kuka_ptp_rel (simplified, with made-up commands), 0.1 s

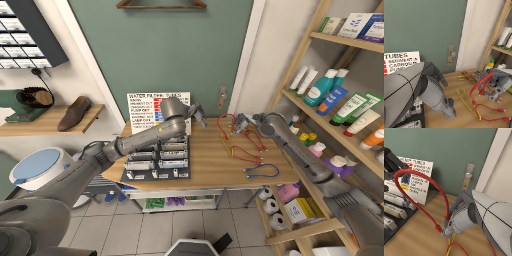R joints 29 43 -23 115 54 -69 47, 645 -185 1049, -8 48 -87, 99 17 1, 0, tips 18 41 122, 19 65 123, 7 48 68, -11 46 60. L joints 48 32 -49 119 30 -71 93, 633 -36 1115, 3 -62 -78, -100 -2 -2, 20, tips 16 -25 122, 17 -76 124, 6 -47 80, -11 -44 71. Torso joints 831. Base. Head 3 43. Camera 138 5 1534, 72 4 -69, 6 -100 0

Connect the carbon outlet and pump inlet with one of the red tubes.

R: PTP_REL {A1 2.59, A2 0.78, A3 -1.43, A4 0.26, A5 0.85, A6 -2.94, A7 -0.80}
L: PTP_REL {A1 -3.04, A2 -0.63, A3 -0.84, A4 -1.99, A5 -2.54, A6 4.16, A7 -0.62}
L: GRIP(20.3)
